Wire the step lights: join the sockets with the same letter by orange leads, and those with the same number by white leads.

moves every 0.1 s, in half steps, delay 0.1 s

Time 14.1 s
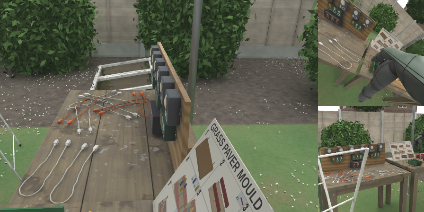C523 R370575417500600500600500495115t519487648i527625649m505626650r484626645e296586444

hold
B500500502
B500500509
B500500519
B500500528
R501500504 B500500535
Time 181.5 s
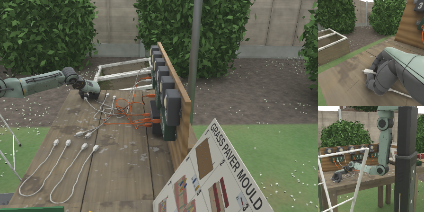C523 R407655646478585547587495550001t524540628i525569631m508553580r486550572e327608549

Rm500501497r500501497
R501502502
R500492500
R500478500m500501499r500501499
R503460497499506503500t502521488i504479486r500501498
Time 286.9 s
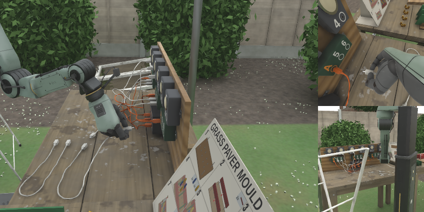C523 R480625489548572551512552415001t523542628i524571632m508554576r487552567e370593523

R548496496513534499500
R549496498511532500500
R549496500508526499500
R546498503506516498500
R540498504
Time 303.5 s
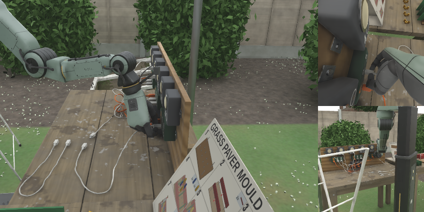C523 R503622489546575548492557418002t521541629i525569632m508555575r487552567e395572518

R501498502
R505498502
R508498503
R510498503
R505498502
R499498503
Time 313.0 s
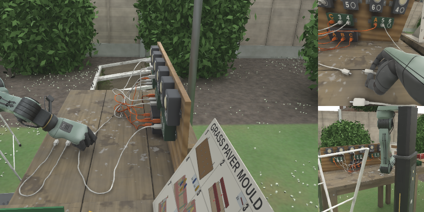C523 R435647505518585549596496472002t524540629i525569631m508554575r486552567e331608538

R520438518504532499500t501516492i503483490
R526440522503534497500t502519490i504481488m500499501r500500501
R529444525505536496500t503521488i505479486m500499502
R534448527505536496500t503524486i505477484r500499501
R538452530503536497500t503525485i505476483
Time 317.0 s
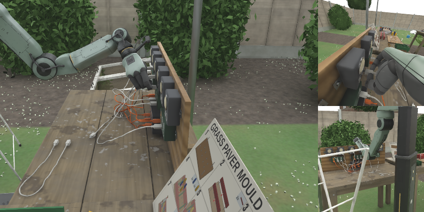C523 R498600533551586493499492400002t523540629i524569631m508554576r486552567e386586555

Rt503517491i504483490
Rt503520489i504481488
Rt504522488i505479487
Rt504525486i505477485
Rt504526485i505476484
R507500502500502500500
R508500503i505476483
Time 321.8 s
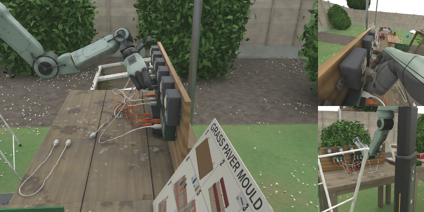C523 R499601534551586492498492400015t523532629i523580631m508552587r487549577e387585556

R471490497m500500501
R455484496500496500500
R443486492503488501500
R434488485503478501500
R425494480503470501500
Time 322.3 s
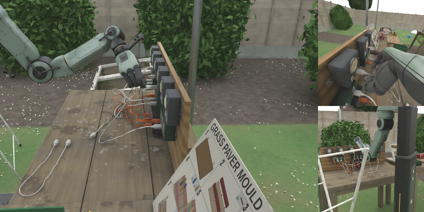C523 R488597532551586497505493400014t523533628i523580631m508552589r487548579e375593553

R422502477503466501500
R421508475502464499500
R421516473502464499500
R422522471503466501500
R425526469503466501500
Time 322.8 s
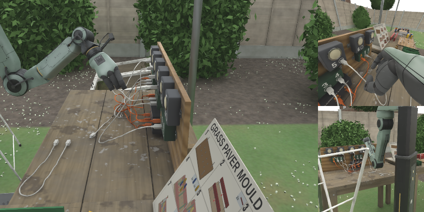C523 R466599527549586515537495407014t523533628i523580631m508552589r487548579e350604545

R427530468503464501500
R430534470501464504500
R430536470501466504500
R432538469503466501500
R434540468503464501500
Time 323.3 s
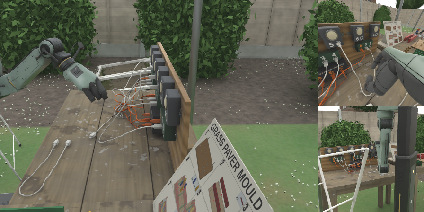C523 R445608519539586532566498425014t523533628i523580631m508552589r487548579e329608543

R436542467501464502500
R436544467501464504500
R436546469501464504500
R439548470501464502500
R439550470501464504500
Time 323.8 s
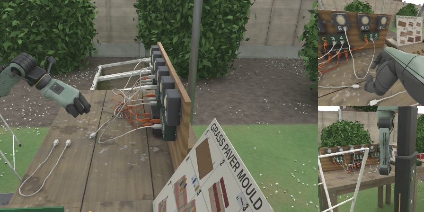C523 R427620511525586544588500452014t523533628i523580631m508552589r487548579e323608546

R441552470501466504500
R445554470500466504500
R448556471500466504500
R451556474499468503500
R460554479499476503500
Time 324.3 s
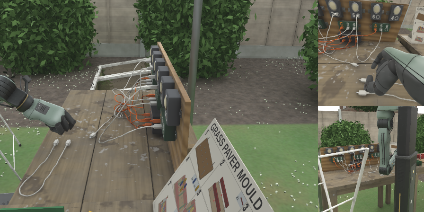C523 R410635503508586551598502482014t523533628i523580631m508552589r487548579e326608542

R473546487499488503500
R486534493
R494518496
hold
hold
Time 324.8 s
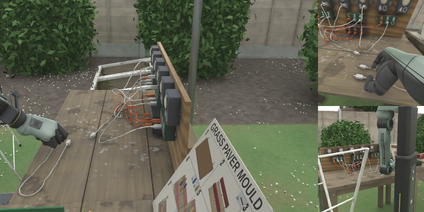C523 R405645500503586551599503490014t523533628i523580631m508552589r487548579e326608541

hold
hold
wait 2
R498512522501500491500t499503500i500496500
R495524543502502482500t499502500i500497499
R493532543501502480500t501510497i502490496m500500498r500501498
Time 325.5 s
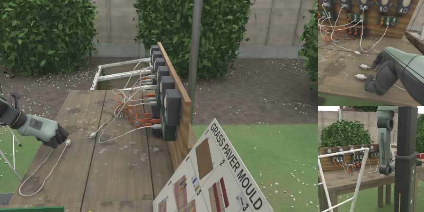C523 R405646503506586551600498490012t522534629i523578631m508552589r487548579e325608543

R494532533500502485500t500501500i500498500m499500500r500500501
R497530519501502491500t500501499i500498499r500500501
R499524509t501508497i502491497m500500498r500500498
R500518504t500499501i500501501m500500501r500500501
R499512503t500503500i500497500m501500500r500500499
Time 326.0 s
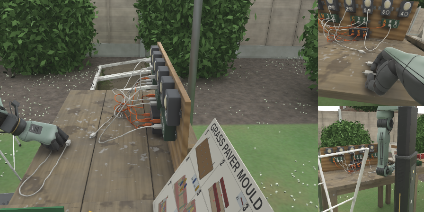C523 R404654509515585551599489489002t523540627i525571628m508552588r487549578e319608552

R499508503t499497503i498505503m500500502r500500502
Ri499504502
Rt499496502i499505502
Ri500501500
Rt499496502
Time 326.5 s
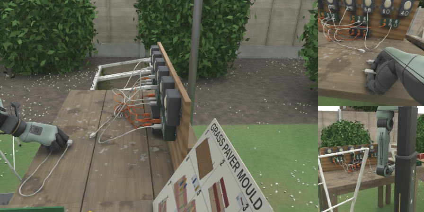C523 R404655510515585551599489489006t523539628i523576631m508552590r487549580e319608552

Rt499496502
Rt499498502i500498500
Rt499503501i500495500
Ri501495500
Ri501494500
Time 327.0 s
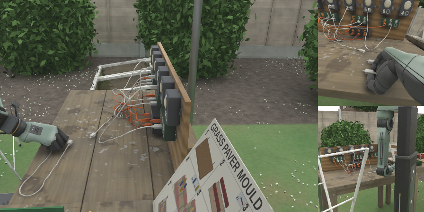C523 R404655510515585551599489489003t523540628i524573631m508552590r487549580e319608552

Rt500501499i501496498
Rt501511495i502487493m500500497r500500497
Rt502521489i504479487m500500496r500500496
Rt503524487i505477485
Rt503524486m500500496r500500496
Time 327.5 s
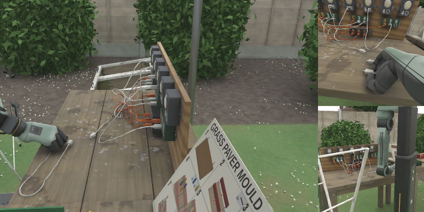C523 R404655510515585551599489489001t523541628i524570631m508552586r487549576e319608552

Rt503525486i505476485m500500496
Rm500500496r500500497
Ri505476484m500500496r500501497
hold
Rm500500496r500501497
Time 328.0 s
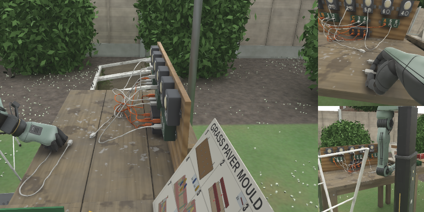C523 R404654510515585551599489489001t523541628i525570631m508552580r487549572e319608552

hold
Rm500501497r500501497
hold
hold
R501494502m500501499r500501499
R503482501
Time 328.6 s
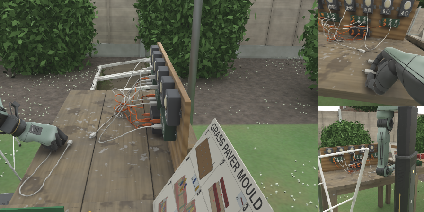C523 R404654510515585551599489489001t523542628i525570631m508553576r486551568e319608552

R507464497501502502500t502521487i504479486m500501499r500501499
R512450493501506502500t502517490i503482489m500501498r500501498
R526446485502516506500t501513493i502486492
R541448478504528511500t501511494i502488493
R551456471506532510500t502514493i502486492m500499501
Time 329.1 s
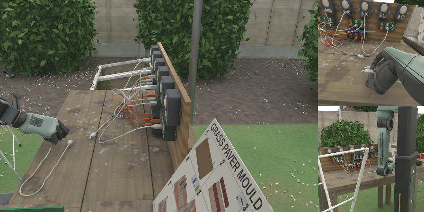C523 R409643507517585550598493479002t522541628i524570631m508555574r486552566e320608550

R557464469506534510500t502517491i503484490r500500501
R561472469506534510500t502519490i502482489
R563474469506534510500t502521488i501480487
R561478469508534510500t503523486i500478485
R563480469507534508500t504524486i502476484
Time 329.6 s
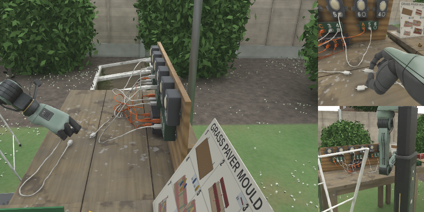C523 R425634499524584550586506450001t521542628i526570631m508554575r486552567e327608542

R564482471507534508500
R564484472507534508500t506524485i505476483
R564486472509534507500
R564486472509534507500
R564488472509534507500
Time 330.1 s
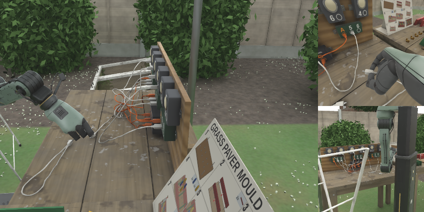C523 R443630491533581548565518426001t521542629i524570631m508554575r486552567e339606533

R565490474510534505500
R566490476510534505500
R566490476510534505500
R567490478510534503500
R567490478512534502500
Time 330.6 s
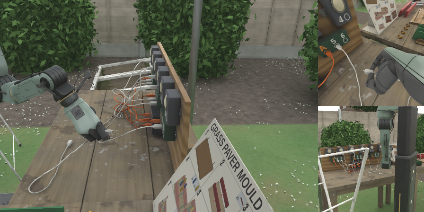C523 R462627483544578544537529412001t522542629i524570631m508554575r486552567e354601527

R567492480512534502500
R568492482512534502500
R567492484511534500500
R568494486511534500500
R569496490511532500500
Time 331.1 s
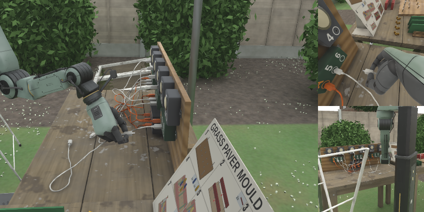C523 R480624478555574538511539409001t522542629i524570631m508554575r486552567e368595523

R568494492508528499500
R557496497504518499500
R545498499
R524498501
R507498502500500500500
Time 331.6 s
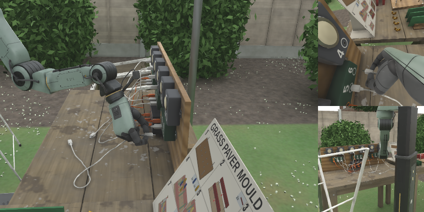C523 R497624476562572531493545411001t523542629i524570631m508554575r486552567e382585520

Rt504523486i505477485
Rt503520489i504481488m500501499r500500499
Rt503516491i503484490m500501498r500501498
R500500500t502511494i502488493
Rm501500500r499500500
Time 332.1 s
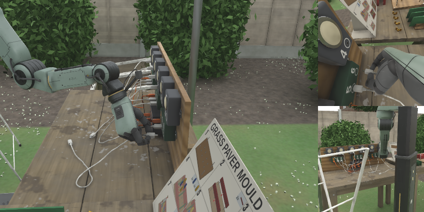C523 R498624476562572531493545411002t523542629i524570631m508555574r486553566e383584520

Rm500499501r500499501
hold
hold
R507494502499490509500
R516488502498480516500
R522488500498476518500t502513494m500500501r500500501
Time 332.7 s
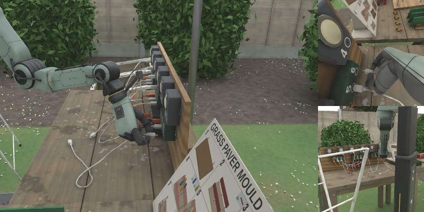C523 R499623476557574534495545411002t523541629i524570631m508554574r486552566e387581518

R519494499498478518500
R515494500i503487493
R510498503499496503500t502516492i503485491
R507500502t502512494i502489493
R509498501
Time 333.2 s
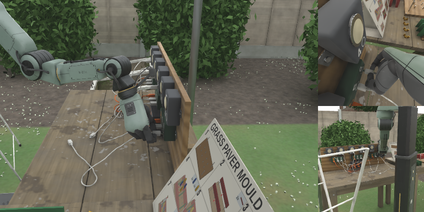C523 R503622477545580540503543410002t523541629i524570631m508554575r486552567e393573516

R510500503t503513494i503487493
R510500503t503515492i503485491
R509500501t504518491i504483490
Rt504520489i504480488
R505500502t505523487i505478486
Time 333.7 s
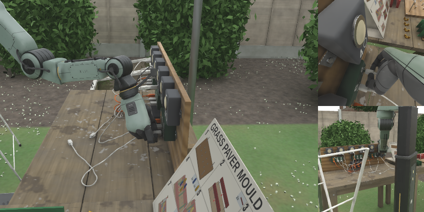C523 R504622477545580540502543410002t522541628i524570631m508554575r486552567e394573516

Rt505525485i506476484
hold
hold
hold
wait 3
R503498503500502504500
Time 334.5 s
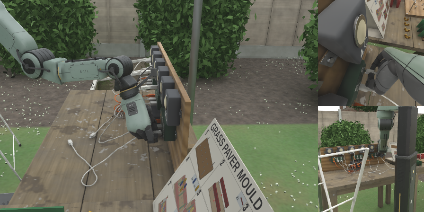C523 R504622477545580540502543410001t522542628i524570631m508554575r486552567e394572516

R504496505499504509500
R506498504
R508500503
R510500503
R510498503
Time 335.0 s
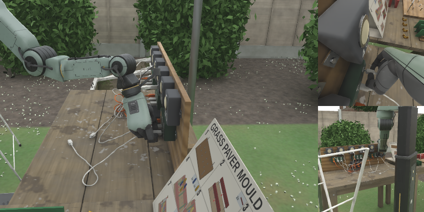C523 R504622477543582539499543410001t522542628i524570631m508554575r486552567e397570516

R510498503
R510498503
hold
hold
hold
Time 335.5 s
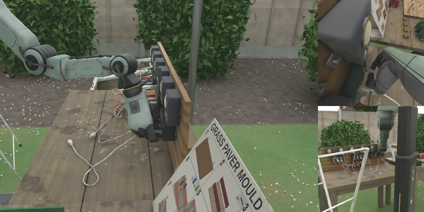C523 R505622477543582539499543410001t522542628i524571631m508554575r486552567e397569516

R505502502500500496500
R505502502501500491500
R508502503
hold
R510500503
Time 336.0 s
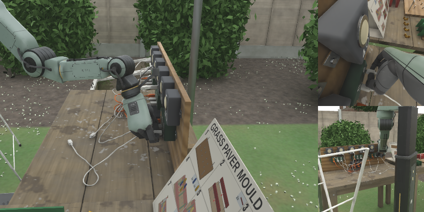C523 R505622477546580539501544410001t522542628i524571631m508554575r486552567e396571516

hold
R512500504
hold
hold
hold
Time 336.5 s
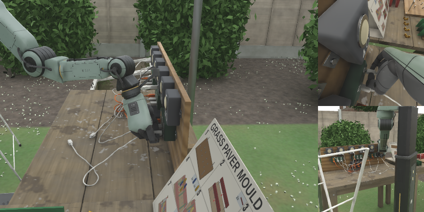C523 R505622477546580539500544410001t521542628i524571631m508554575r486552567e396571516

R513498506500502500500
R514498507
hold
R510500505
R512498504t507523487
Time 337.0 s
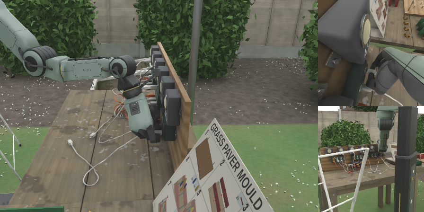C523 R506622478546580539499544410001t521542628i524571631m508554575r486552567e396570516

hold
R513498506
hold
hold
hold
